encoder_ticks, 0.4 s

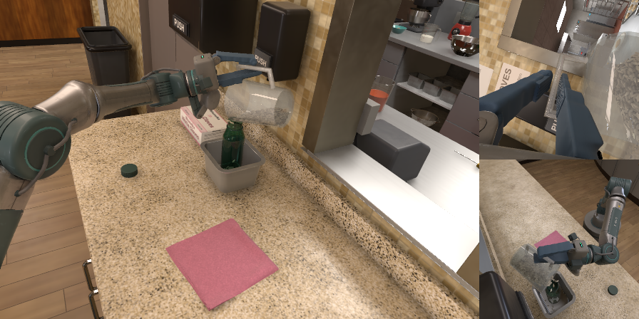R joints -38 35 69 -114 65 24, 756 313 381, 90 -34 26, 25 -7 -96, 13. Torso joints 19. Camera 304 -372 668, 44 69 -57, 87 -48 9
1610,2441,2831,748,2789,2326,13,19

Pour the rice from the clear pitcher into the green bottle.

1607,2553,2538,1016,2750,1873,0,19
